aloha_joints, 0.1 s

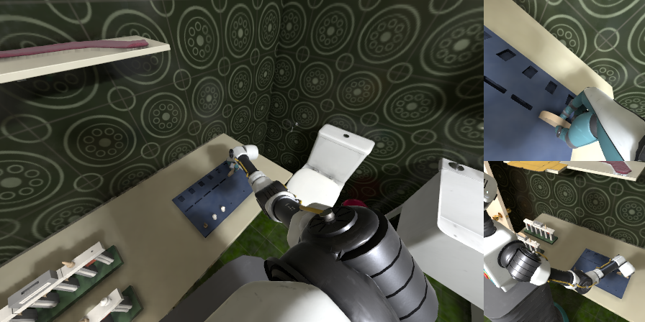R joints 33 20 50 34 -51 -29, 581 -400 39, 0 0 -100, 99 16 0, 1, tips 15 34 124, 17 57 126, 7 44 72, -10 40 64, -21 39 58. Torso joints 461. Base. Head -38 46. Camera 56 -55 764, 55 -43 -72, -62 -79 0
[0.576, 0.355, 0.874, 0.595, -0.895, -0.509, 0.01, 0.015, 0.034, 0.124, 0.017, 0.057, 0.126, 0.007, 0.044, 0.072, -0.010, 0.040, 0.064, -0.021, 0.039, 0.058, 0.461, 0.000, 0.000, 0.000, -0.664, 0.800]

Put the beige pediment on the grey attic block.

[0.557, 0.366, 0.948, 0.583, -0.942, -0.471, 0.00, 0.017, 0.047, 0.120, 0.018, 0.042, 0.121, 0.007, 0.044, 0.069, -0.010, 0.040, 0.061, -0.020, 0.039, 0.055, 0.461, 0.000, 0.000, 0.000, -0.664, 0.800]
